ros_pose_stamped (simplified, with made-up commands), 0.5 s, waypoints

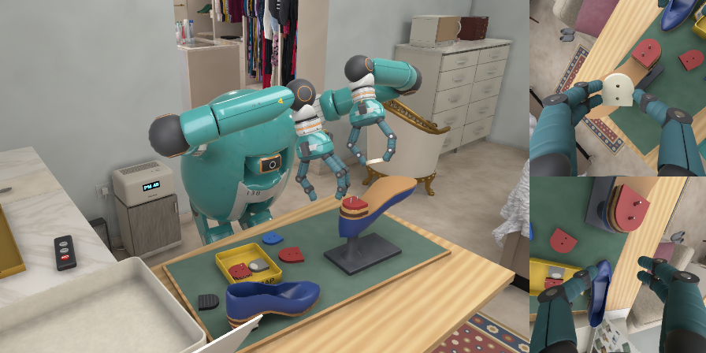R 536 -86 232, 35 10 -93, 85 38 36, 56, tips 0 -37 146, 12 36 146, -12 36 146. L 515 89 275, 49 -14 -86, -74 -59 -33, 41, tips 0 29 145, 12 -28 146, -12 -29 146. Base. Camera 1179 -671 665, -76 49 -41, 54 84 0
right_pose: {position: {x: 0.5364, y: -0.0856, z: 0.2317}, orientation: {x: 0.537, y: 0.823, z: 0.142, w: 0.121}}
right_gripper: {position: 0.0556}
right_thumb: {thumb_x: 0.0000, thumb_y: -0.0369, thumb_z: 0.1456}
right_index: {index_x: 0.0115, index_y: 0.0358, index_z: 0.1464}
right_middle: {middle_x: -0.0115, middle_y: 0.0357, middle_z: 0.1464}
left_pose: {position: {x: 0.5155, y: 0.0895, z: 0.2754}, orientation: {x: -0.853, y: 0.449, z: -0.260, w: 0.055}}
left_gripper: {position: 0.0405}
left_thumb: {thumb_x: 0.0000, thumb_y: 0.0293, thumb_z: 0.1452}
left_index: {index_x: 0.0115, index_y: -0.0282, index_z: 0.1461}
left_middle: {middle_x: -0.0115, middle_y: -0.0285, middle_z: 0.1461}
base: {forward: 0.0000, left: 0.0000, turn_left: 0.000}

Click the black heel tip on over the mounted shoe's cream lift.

right_pose: {position: {x: 0.5216, y: -0.1780, z: 0.2113}, orientation: {x: 0.249, y: 0.926, z: 0.109, w: 0.262}}
right_gripper: {position: 0.0557}
right_thumb: {thumb_x: 0.0000, thumb_y: -0.0367, thumb_z: 0.1456}
right_index: {index_x: 0.0115, index_y: 0.0362, index_z: 0.1464}
right_middle: {middle_x: -0.0115, middle_y: 0.0360, middle_z: 0.1464}
left_pose: {position: {x: 0.5270, y: 0.0555, z: 0.2733}, orientation: {x: -0.818, y: 0.551, z: -0.159, w: 0.053}}
left_gripper: {position: 0.0257}
left_thumb: {thumb_x: 0.0000, thumb_y: 0.0181, thumb_z: 0.1421}
left_index: {index_x: 0.0115, index_y: -0.0190, index_z: 0.1443}
left_middle: {middle_x: -0.0115, middle_y: -0.0179, middle_z: 0.1433}
base: {forward: 0.0000, left: 0.0001, turn_left: 0.000}
